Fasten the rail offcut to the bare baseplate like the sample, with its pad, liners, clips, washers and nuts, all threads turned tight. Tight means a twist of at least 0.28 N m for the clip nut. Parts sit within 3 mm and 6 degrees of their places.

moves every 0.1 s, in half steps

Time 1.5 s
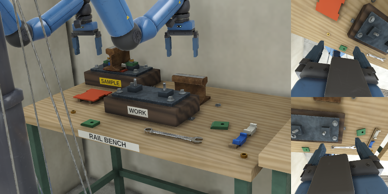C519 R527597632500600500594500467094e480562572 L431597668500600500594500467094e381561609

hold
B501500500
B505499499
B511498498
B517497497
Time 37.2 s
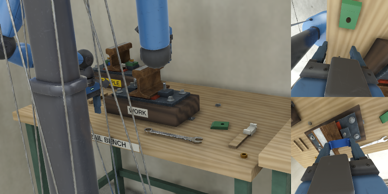C519 R505601645502599515564511423065e503575561 L434650624500600500557500582072e377563576

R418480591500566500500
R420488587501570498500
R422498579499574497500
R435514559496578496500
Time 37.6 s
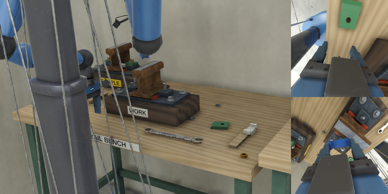C519 R490599662510599511522509403065e496569581 L434650624500600500557500582072e377563576

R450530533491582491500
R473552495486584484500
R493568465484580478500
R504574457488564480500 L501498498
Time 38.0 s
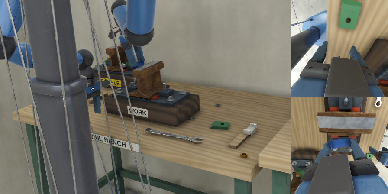C519 R483612661524596488456500410065e490564591 L434650624500600500557500582072e377563576

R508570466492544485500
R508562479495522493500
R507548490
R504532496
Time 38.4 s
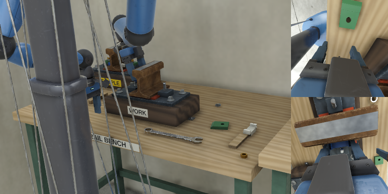C519 R484624657527595481444500417065e490564591 L434650624500600500557500582072e377563576

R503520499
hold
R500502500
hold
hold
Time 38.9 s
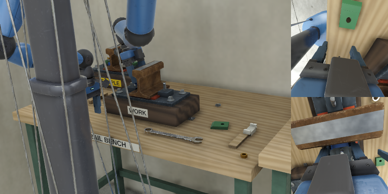C519 R485626657527595482444500417065e490564591 L434650624500600500557500582072e377563576

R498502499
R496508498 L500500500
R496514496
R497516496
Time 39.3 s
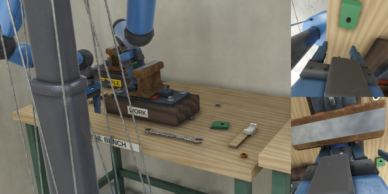C519 R484628657527595482444500417065e490564591 L434650624500600500557500582072e377563576

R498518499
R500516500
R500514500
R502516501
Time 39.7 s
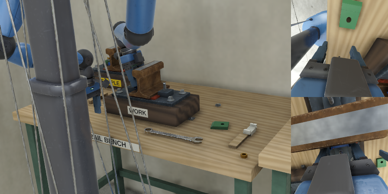C519 R484630656526595481443499418065e490563592 L434650624500600500557500582072e377563576

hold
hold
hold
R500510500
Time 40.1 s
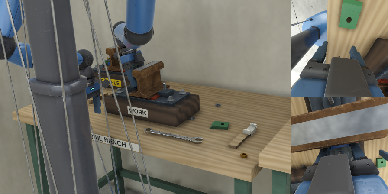C519 R484630656527595481443499418065e490563592 L434650624500600500557500582072e377563576

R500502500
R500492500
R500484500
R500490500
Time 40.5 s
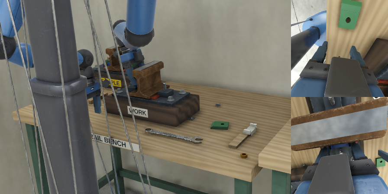C519 R484628657527595482444500417065e490564591 L434650624500600500557500582072e377563576

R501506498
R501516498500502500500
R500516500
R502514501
